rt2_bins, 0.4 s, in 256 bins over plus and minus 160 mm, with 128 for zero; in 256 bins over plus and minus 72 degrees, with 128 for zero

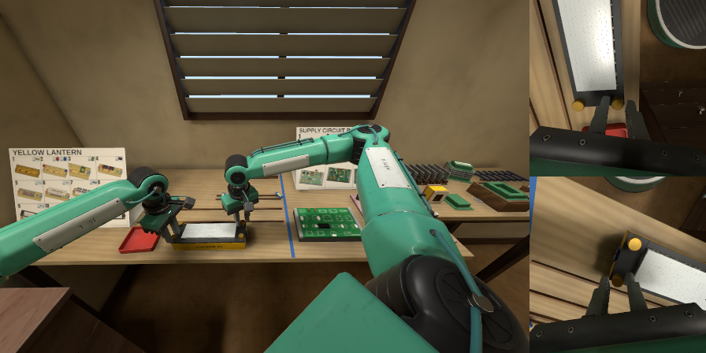R 511 -251 70, 0 0 -100, 7 100 0, 25. L 593 -40 71, 0 0 -100, -64 77 0, 24. Base. Camera 126 -55 546, 66 -50 -56, -61 -80 0

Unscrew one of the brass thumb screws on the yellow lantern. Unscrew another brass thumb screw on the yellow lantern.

0 128 128 128 128 128 36 198 128 128 128 129 128 37 198 128 128 128
